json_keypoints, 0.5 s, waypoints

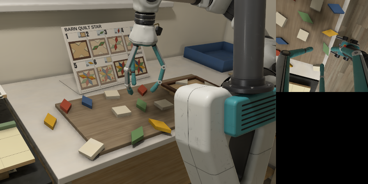R 446 -39 958, 0 0 -100, -98 18 0, 70, tips 0 -42 200, 36 21 199, -36 21 199. Base. Camera -221 446 1316, 74 -53 -41, -56 -83 7
{"arm": {"points": [445.5, -39.1, 1077.8, 490.0, -47.3, 957.8, 401.3, -30.8, 957.7], "thumb": [0.0, -41.6, 199.6], "index": [35.9, 20.8, 199.2], "middle": [-35.8, 20.9, 199.2]}, "base": [0.0, 0.0, 0.000]}

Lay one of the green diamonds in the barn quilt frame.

{"arm": {"points": [413.5, -24.2, 972.1, 453.1, -2.7, 852.0, 373.3, -45.9, 852.2], "thumb": [0.0, -41.9, 199.2], "index": [36.2, 21.2, 199.3], "middle": [-36.2, 21.2, 199.3]}, "base": [0.0, 0.1, 0.000]}
